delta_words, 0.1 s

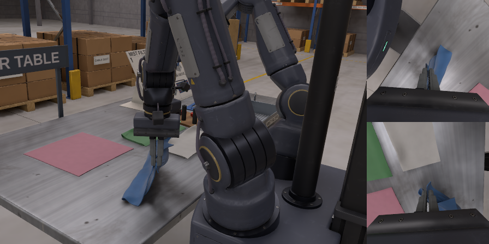R -46 396 1006, 1 100 0, 73 0 -68, 4. L -49 386 801, 1 100 0, -100 1 0, 4. Base. Camera 491, 2 33 94, 100 -5 0

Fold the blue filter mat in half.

R left 3 up 20 cw 3 close 1 L left 14 up 19 cw 4 close 4 B500500500
